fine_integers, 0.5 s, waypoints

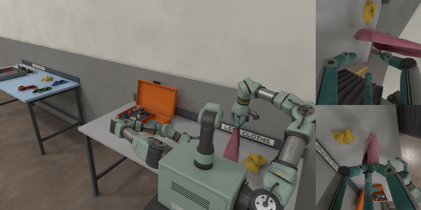R 489 25 380, 14 8 -99, -62 78 -2, 0, tips 0 -9 144, 6 1 144, -7 4 144. L 412 178 186, 32 -85 -42, 67 -12 74, 64, tips 0 40 146, 35 -20 146, -34 -20 146. Base. Camera -547 -220 966, 72 54 -43, 60 -80 1
48889,2543,38015,-9797,28137,468,0,0,-850,14411,640,94,14359,-692,375,14423,41190,17809,18611,17740,9508,-1662,6382,0,4006,14640,3459,-2024,14610,-3439,-1963,14627,0,0,0

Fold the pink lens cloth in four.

49560,2643,38061,-5189,30188,257,0,0,226,13806,-943,-493,13363,916,-512,13385,40298,17714,18500,17450,9985,-1188,6426,0,4039,14614,3411,-1970,14601,-3509,-1985,14614,-2,-18,0
